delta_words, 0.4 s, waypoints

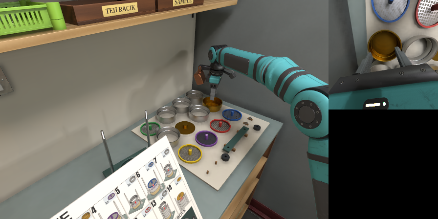R 253 519 904, 0 100 0, -40 0 -92, 64. Base. Camera 1407, -2 56 83, 100 3 0

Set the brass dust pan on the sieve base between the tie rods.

R left 1 down 17 near 3 tipaway 0 B500500500
